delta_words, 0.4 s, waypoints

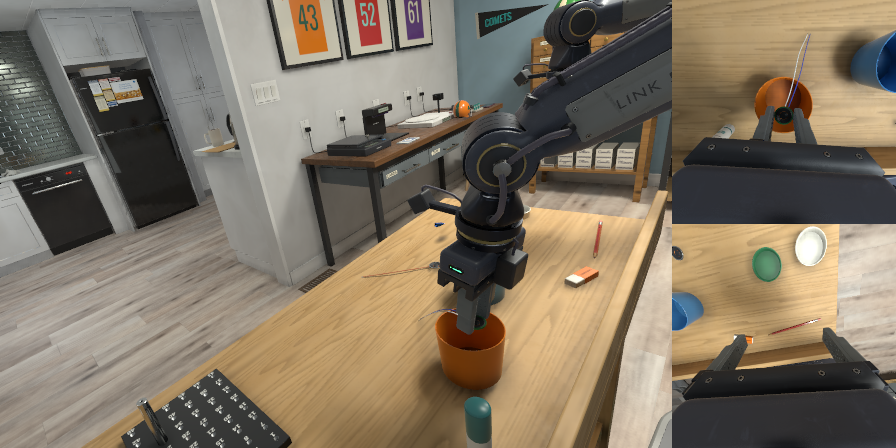R 424 218 719, 0 100 0, 77 0 64, 110. L 126 322 390, -10 99 12, 77 0 64, 27. Camera 1217, -7 38 92, 98 18 0

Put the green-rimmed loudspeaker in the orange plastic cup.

R right 0 L left 7 down 66 away 7 close 2
